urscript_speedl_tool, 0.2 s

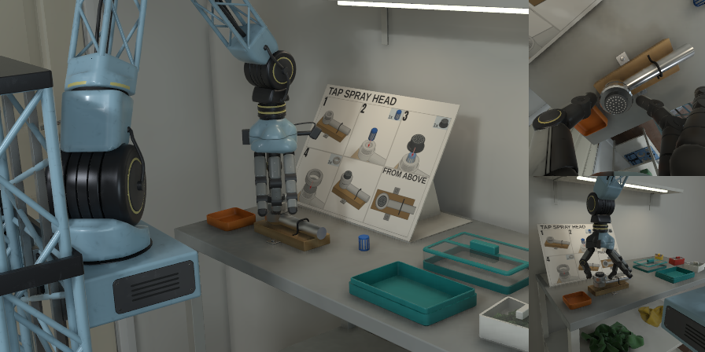R -5 548 1809, -1 100 0, 2 0 -100, 67, tips 0 -46 176, 30 124 157, 0 44 178, -30 123 159. Camera 628, -1 27 96, 100 5 0

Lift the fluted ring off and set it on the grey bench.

speedl(in_tool([0.000, -0.001, 0.000, 0.01, -0.01, 1.69]), a=5)
rq_move(148)
set_thumb([0.000, 0.008, 0.000])
set_index([0.000, 0.000, 0.000])
set_middle([0.000, -0.010, 0.000])
set_ring([0.000, 0.000, 0.000])
